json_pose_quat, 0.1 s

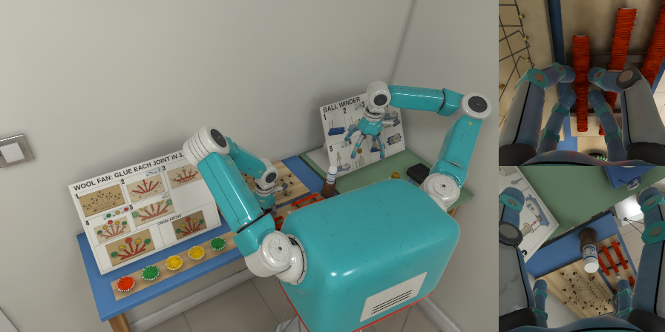R 378 -273 1019, -1 0 -100, -37 93 0, 126, tips 0 -73 123, 72 0 123, 0 72 123, -72 0 123. L 376 126 823, 0 0 -100, -62 -78 0, 21, tips 0 17 123, 18 0 123, 0 -18 123, -18 0 123. Base. Camera -418 555 1834, 69 -32 -65, -41 -91 2
{"right": {"position": [0.378, -0.273, 1.019], "rotation": [0.004, 0.188, -0.982, 0.000], "gripper": 0.126, "thumb": [0.000, -0.073, 0.123], "index": [0.072, 0.000, 0.123], "middle": [0.000, 0.072, 0.123], "ring": [-0.072, 0.000, 0.123]}, "left": {"position": [0.376, 0.126, 0.823], "rotation": [0.000, 0.944, -0.331, -0.002], "gripper": 0.021, "thumb": [0.000, 0.017, 0.123], "index": [0.018, 0.000, 0.123], "middle": [0.000, -0.018, 0.123], "ring": [-0.018, 0.000, 0.123]}, "base": [0.000, 0.000, 0.000]}

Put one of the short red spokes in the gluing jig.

{"left": {"position": [0.386, 0.113, 0.838], "rotation": [0.000, 0.954, -0.300, -0.003], "gripper": 0.006, "thumb": [0.000, 0.015, 0.122], "index": [0.015, 0.000, 0.122], "middle": [0.000, -0.014, 0.123], "ring": [-0.016, 0.000, 0.122]}}
